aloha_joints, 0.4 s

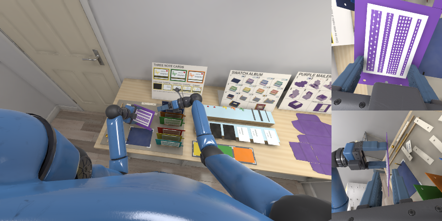R joints -17 24 72 68 -90 153, 512 133 214, -22 90 -37, 62 -16 -77, 22. L joints 21 -6 122 20 -92 -119, 466 282 161, 48 -19 -86, -84 17 -51, 87. Torso joints 748. Base. Head 11 57. Camera 99 14 860, 53 11 -84, 20 -98 0
[0.370, -0.108, 2.131, 0.356, -1.606, -2.080, 0.92, -0.297, 0.426, 1.262, 1.187, -1.564, 2.668, 0.24, 0.748, 0.000, 0.000, 0.000, 0.199, 0.999]

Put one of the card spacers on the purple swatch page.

[0.311, -0.118, 2.079, 0.184, -1.744, -1.915, 0.74, -0.200, 0.446, 1.280, 1.083, -1.668, 2.384, 0.24, 0.748, 0.000, 0.000, 0.000, 0.198, 0.999]
